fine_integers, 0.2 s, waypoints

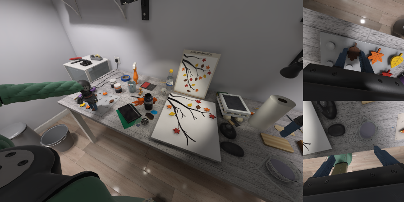R 523 -422 1041, 0 0 -100, 0 -100 0, 110. L 544 687 791, -1 0 -100, 3 100 0, 35. Base. Head 21 41. Camera 136 31 1398, 71 27 -66, 35 -93 0
52325,-42236,104072,31378,-51,-8,11000,54400,68750,79071,-508,-31356,23,3455,0,0,0,3625,7100

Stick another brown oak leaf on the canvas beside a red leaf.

52319,-42216,104095,31376,-51,-7,11000,54668,67338,81599,706,-31392,19,2459,1,0,1,3617,7096
